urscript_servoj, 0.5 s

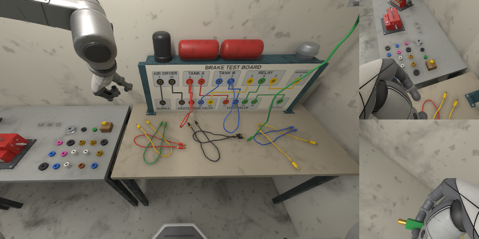R joints 113 108 -85 128 -142 77 -11, 583 -465 652, 99 10 -6, 9 -99 -5, 2, tips 17 37 122, 20 62 122, 7 49 67, -12 46 60. L joints 120 68 -107 117 -89 78 -8, 553 200 402, 44 -35 -83, 0 -92 39, 10, tips 17 -32 123, 18 -70 124, 7 -47 80, -11 -43 71. Torso joints 825. Base. Head -1 47. Camera 133 -2 704, 68 -1 -73, -1 -100 0
servoj([1.9639, 1.8862, -1.4878, 2.2361, -2.4848, 1.3390, -0.1898]) # right
rq_move(250) # right
set_thumb([0.017, 0.037, 0.122]) # right
set_index([0.020, 0.062, 0.122]) # right
set_middle([0.007, 0.049, 0.067]) # right
set_ring([-0.012, 0.046, 0.060]) # right
servoj([2.0871, 1.1799, -1.8737, 2.0404, -1.5601, 1.3614, -0.1380]) # left
rq_move(230) # left
set_thumb([0.017, -0.032, 0.123]) # left
set_index([0.018, -0.070, 0.124]) # left
set_middle([0.007, -0.047, 0.080]) # left
set_ring([-0.011, -0.043, 0.071]) # left
set_torso([0.825])
set_base([0.000, 0.000, 0.0000])
set_head([-0.0111, 0.8212])

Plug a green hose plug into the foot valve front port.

servoj([1.9641, 1.8874, -1.4874, 2.2358, -2.4823, 1.3372, -0.1925]) # right
rq_move(255) # right
set_thumb([0.015, 0.047, 0.118]) # right
set_index([0.021, 0.054, 0.119]) # right
set_middle([0.007, 0.049, 0.068]) # right
set_ring([-0.012, 0.047, 0.060]) # right
servoj([2.0873, 1.1797, -1.8738, 2.0409, -1.5605, 1.3615, -0.1372]) # left
rq_move(229) # left
set_thumb([0.017, -0.031, 0.123]) # left
set_index([0.018, -0.069, 0.124]) # left
set_middle([0.007, -0.047, 0.079]) # left
set_ring([-0.011, -0.044, 0.071]) # left
